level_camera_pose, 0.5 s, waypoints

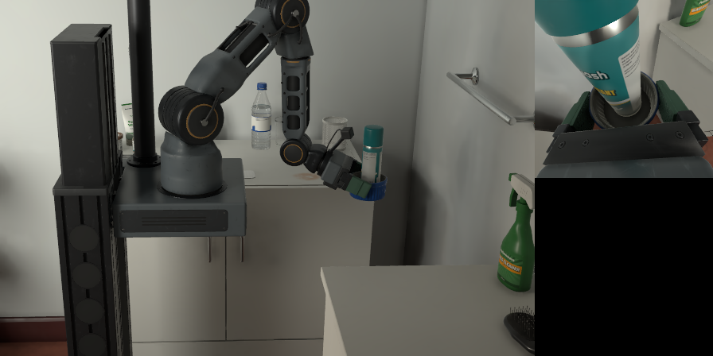R 250 634 1679, 91 37 -20, -21 0 -98, 89. Camera 728, 1 35 94, 100 -2 0
R563659670591537480479500402089

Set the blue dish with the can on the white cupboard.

R540658716590537520522499403079
